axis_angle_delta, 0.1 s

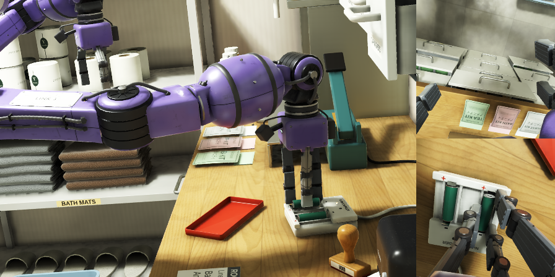R 725 -402 53, -3 0 -100, 24 97 0, 15. L 452 161 223, 0 0 -100, 0 100 0, 128. Camera 170 -1532 554, 30 91 -28, 94 -34 -10

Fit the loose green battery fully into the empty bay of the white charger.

right position: -0.2 0.0 -0.2; rotation: -0.14 -0.99 -0.01 1.9; gripper: 1.0
left position: 0.1 0.0 0.0
